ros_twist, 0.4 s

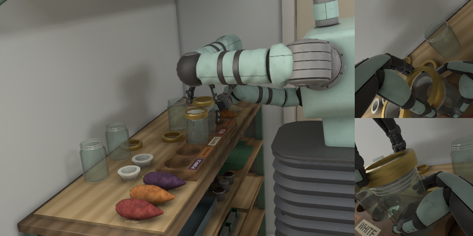R 437 -101 74, -16 90 -40, 99 17 -1, 70, tips 13 -1 105, 17 82 105, 4 82 105. L 440 -96 157, 0 0 -100, -99 -17 0, 72, tips 13 3 105, 18 -80 106, 3 -81 106. Base. Camera -17 1247 539, 37 -88 -30, -93 -36 -9

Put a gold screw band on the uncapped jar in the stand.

right_twist: {linear: {x: 0.000, y: 0.000, z: 0.000}, angular: {x: 0.00, y: 0.00, z: 0.00}}
right_gripper: {position: 0.056}
right_thumb: {thumb_x: 0.000, thumb_y: 0.000, thumb_z: 0.000}
right_index: {index_x: 0.000, index_y: 0.000, index_z: 0.000}
right_middle: {middle_x: 0.000, middle_y: 0.000, middle_z: 0.000}
left_twist: {linear: {x: 0.000, y: -0.001, z: -0.026}, angular: {x: 0.01, y: 0.00, z: -0.43}}
left_gripper: {position: 0.057}
left_thumb: {thumb_x: 0.000, thumb_y: 0.000, thumb_z: 0.000}
left_index: {index_x: 0.000, index_y: 0.000, index_z: 0.000}
left_middle: {middle_x: 0.000, middle_y: 0.000, middle_z: 0.000}
cmd_vel: {linear: {x: 0.000, y: 0.000}, angular: {z: 0.000}}
